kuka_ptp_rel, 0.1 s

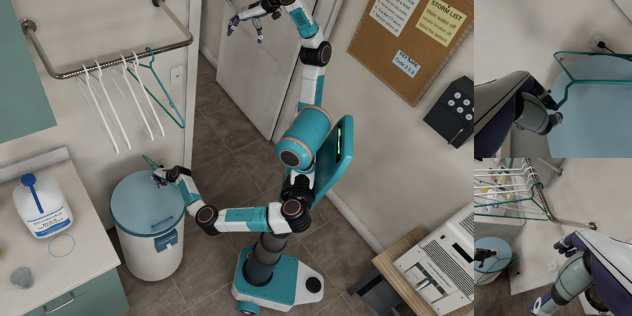R joints -6 147 57 60 124 -105 20, 362 -270 1659, 0 0 -100, 100 0 0, 93, tips 15 -10 122, 21 103 119, 4 105 123, -13 105 119, -28 101 98. L joints 62 8 -87 62 27 -46 20, 638 -56 860, 31 30 -90, -68 73 1, 0, tips 15 -38 122, 17 -57 121, 6 -37 87, -9 -31 78, -18 -32 70. Torso joints 504. Camera 265 890 2439, 1 -61 -79, -97 -20 14

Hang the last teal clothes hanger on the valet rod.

L: PTP_REL {A1 1.15, A2 -0.14, A3 -0.52, A4 0.79, A5 3.19, A6 1.04, A7 -4.31}
L: GRIP(0.6)
